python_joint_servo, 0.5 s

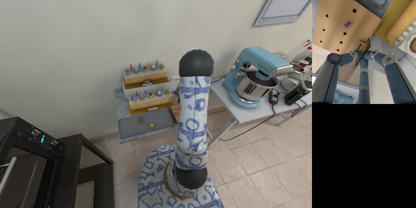R joints 11 33 -16 97 10 51 -31, 508 -185 101, 0 -1 -100, 100 1 0, 3, tips 0 -13 146, 6 4 146, -7 4 146. Torso joints 524. Base. Head -14 51. Camera 14 132 723, 61 -16 -78, -25 -97 0
arm.servo_j([0.184, 0.577, -0.272, 1.698, 0.178, 0.888, -0.540])
arm.gripper.move(0.003)
arm.move_thumb(0.000, -0.013, 0.146)
arm.move_index(0.006, 0.004, 0.146)
arm.move_middle(-0.007, 0.004, 0.146)
torso.move(0.524)
base.move(0.000, 0.000, 0.000)
head.move(-0.251, 0.892)

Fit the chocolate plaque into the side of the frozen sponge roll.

arm.servo_j([-0.081, 0.496, -0.262, 1.820, 0.128, 0.819, -0.244])
arm.gripper.move(0.000)
arm.move_thumb(0.000, -0.008, 0.144)
arm.move_index(0.001, 0.001, 0.143)
arm.move_middle(-0.001, 0.000, 0.142)
head.move(-0.248, 0.891)
